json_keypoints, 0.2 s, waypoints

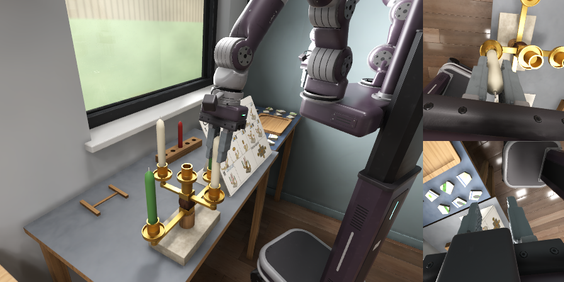R 320 -121 321, 0 -1 -100, -98 -18 0, 40. L 21 631 299, -6 17 -98, 94 34 0, 20. Base. Camera -378 935 582, 73 -52 -44, -57 -82 5
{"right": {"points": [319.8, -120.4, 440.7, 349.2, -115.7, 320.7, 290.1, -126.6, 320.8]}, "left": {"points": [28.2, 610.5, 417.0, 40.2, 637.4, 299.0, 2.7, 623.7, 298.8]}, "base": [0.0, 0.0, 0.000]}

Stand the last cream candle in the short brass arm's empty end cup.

{"right": {"points": [319.5, -120.9, 440.8, 348.8, -115.5, 320.9, 290.6, -126.9, 320.8]}, "left": {"points": [28.4, 611.5, 416.5, 45.4, 639.3, 298.3, -2.4, 621.9, 298.3]}, "base": [0.0, -0.6, 0.000]}
